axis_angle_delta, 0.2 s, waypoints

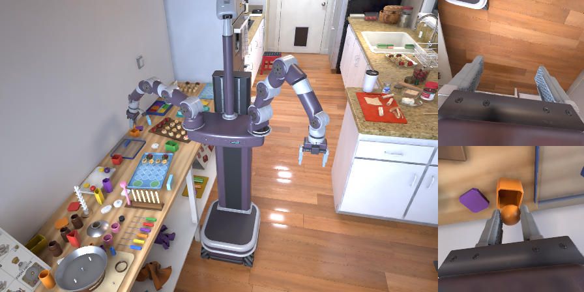R -184 -739 97, 0 -27 -96, 100 0 0, 34. L 295 456 294, 0 0 -100, 0 100 0, 94. Base. Camera 1411 318 1154, -79 -21 -58, -23 97 -5

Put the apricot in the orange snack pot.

right position: 0.0 -0.1 -2.3; rotation: 0.01 0.80 -0.60 0.8; gripper: 3.2
left position: 0.0 0.0 0.0
base: 0.0 0.0 0.0
